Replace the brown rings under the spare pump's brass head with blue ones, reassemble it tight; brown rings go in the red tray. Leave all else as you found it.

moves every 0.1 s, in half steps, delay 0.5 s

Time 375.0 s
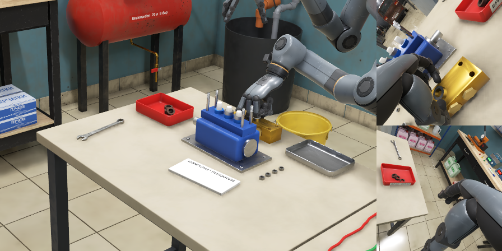C525 R546630732501600500400501501096t517487622i529606623m506607625r482607621e630646753 L554686664507599489582500557018t517478607i526430609m506457575r487460566e619638607

Li500505500
Lt500498500i500505500
Li500505500
Lt500501500i500501499
Lt501498499i500502498m500500497r500500498
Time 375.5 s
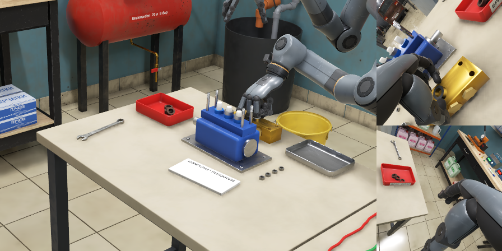C525 R546630732501600500400501501096t517487622i529606623m506607625r482607621e630646753 L554686664507599489582500557015t517476607i526432609m506457575r487460566e619638607

Li500502498r500500497
Lt501495498i500505498m500500497
Lt500496499m500500497r500500497
Lm500500497r500500497
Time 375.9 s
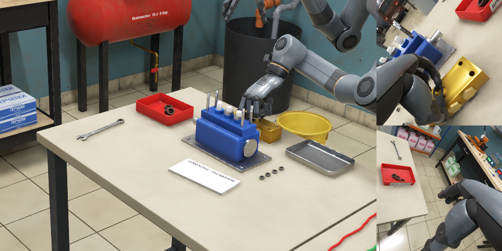C525 R546630732501600500400501501096t517487622i529606623m506607625r482607621e630646753 L554686664507599489582500557011t517474608i525437609m506457575r487460566e619638607

Lm500500497
L500494500m500500497r500500497
L499474498
L493450492m500500497r500499497
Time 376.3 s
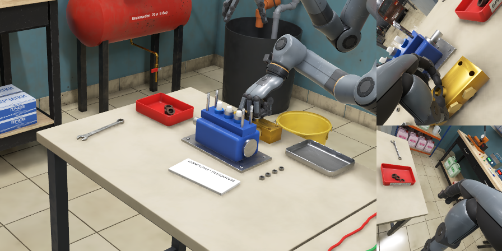C525 R546630732501600500400501501096t517487622i529606623m506607625r482607621e630646753 L554686664508599489582500557010t518473607i525437609m506457572r487460564e619638607

L475432478
L457424463m500500497r500499498
L447424455e468474477
L445426451e467470476
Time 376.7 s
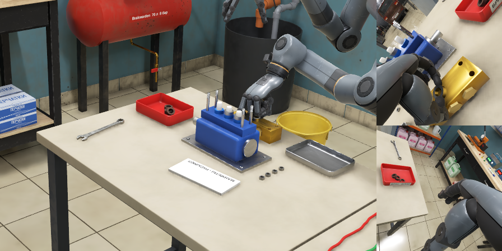C525 R546630732501600500400501501096t517487622i529606623m506607625r482607621e630646753 L554686664508599489582500557009t517473607i525437609m506456568r487460561e619638607

L445426451m500499499r500498499e469470479
L442432451
L435452443
L434478442
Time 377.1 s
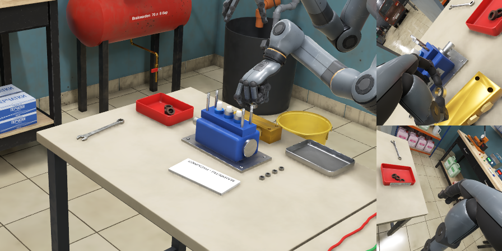C525 R547630732500600500400500501096t517487622i529606623m506607625r482607621e630646753 L549672660507599489582500557009t517473608i525437609m506456565r487459558e616636604

L450512456
L471536475
L488538491498498501500
L497524499
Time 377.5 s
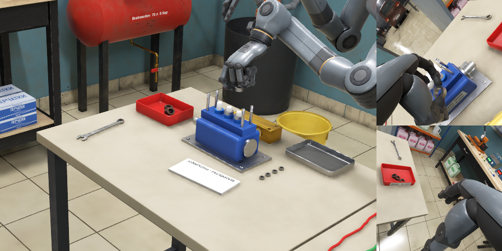C525 R546630732501600500400501501096t517487622i529606623m506607625r482607621e630646753 L537657649508599489582500557010t517473608i525437609m506456564r486457556e609629600

L503512501
hold
hold
hold
